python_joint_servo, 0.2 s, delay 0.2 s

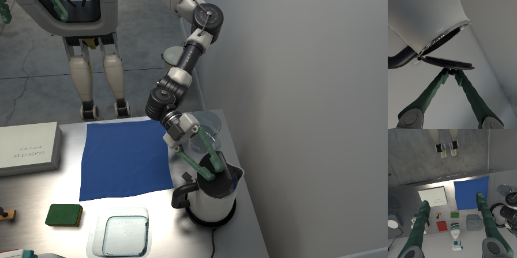R joints 169 -1 -114 92 -60 58 -173, 433 9 1358, 0 0 -100, 0 100 0, 124. L joints 91 37 -92 77 33 -64 28, 864 419 1189, 89 45 -5, -29 67 68, 16. Torso joints 525. Camera 1098 283 1746, -54 16 -82, 18 98 7
right.servo_j([2.954, -0.023, -1.988, 1.614, -1.050, 1.011, -3.019])
right.gripper.move(0.124)
left.servo_j([1.593, 0.653, -1.608, 1.337, 0.572, -1.109, 0.480])
left.gripper.move(0.016)
torso.move(0.525)

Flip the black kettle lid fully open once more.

right.servo_j([2.956, -0.022, -1.987, 1.613, -1.050, 1.012, -3.019])
left.servo_j([1.715, 0.576, -1.892, 1.280, 0.688, -1.183, 0.313])
left.gripper.move(0.007)
